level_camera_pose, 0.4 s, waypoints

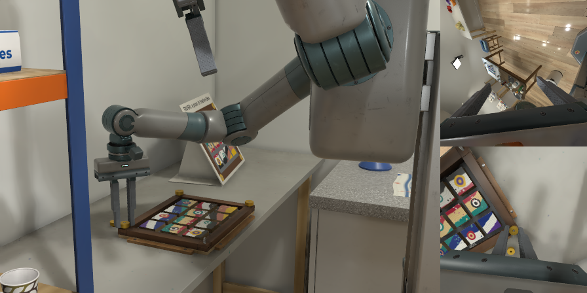R -238 497 1277, 0 100 0, -90 0 -44, 25. L -32 20 774, 23 64 -74, 20 71 67, 128. Base. Camera 539, 0 23 97, 100 -1 0
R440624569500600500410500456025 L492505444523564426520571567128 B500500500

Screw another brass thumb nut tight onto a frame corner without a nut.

R440624569500600500406500465000 L492505444522564426520571568128
